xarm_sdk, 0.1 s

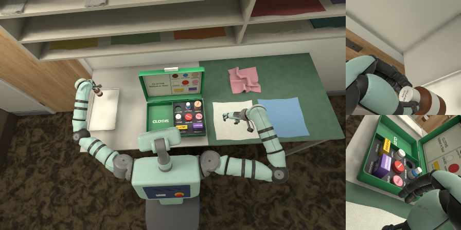R 367 -379 182, 0 0 -100, 46 89 0, 48, tips 13 9 104, 18 69 106, 3 70 105. L 674 482 171, 1 1 -100, -93 -37 -1, 18, tips 13 -23 104, 18 -54 105, 3 -53 105. Base. Camera -11 -97 1209, 40 5 -92, -4 -100 -7
right.set_servo_cartesian([367.2, -378.7, 182.1, -180.0, 0.0, 152.9])
right.set_gripper_position(508)
right.move_thumb(12.8, 8.9, 104.2)
right.move_index(17.8, 69.3, 105.6)
right.move_middle(3.1, 70.1, 105.3)
left.set_servo_cartesian([673.9, 482.0, 170.6, -179.3, 0.6, -68.1])
left.set_gripper_position(190)
left.move_thumb(12.5, -22.6, 104.2)
left.move_index(17.8, -53.5, 105.4)
left.move_middle(3.4, -52.9, 105.0)
base.move(0.0, 0.0, 0.0)

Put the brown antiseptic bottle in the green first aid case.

right.set_servo_cartesian([367.5, -379.0, 181.7, -179.9, -0.1, 152.8])
right.set_gripper_position(510)
right.move_thumb(12.9, 8.7, 104.2)
right.move_index(17.8, 69.4, 105.6)
right.move_middle(3.1, 70.2, 105.4)
left.set_servo_cartesian([639.1, 450.9, 173.0, -180.0, -0.2, -70.1])
left.set_gripper_position(37)
left.move_thumb(14.3, -36.2, 100.4)
left.move_index(17.1, -43.6, 102.3)
left.move_middle(4.0, -50.1, 103.6)
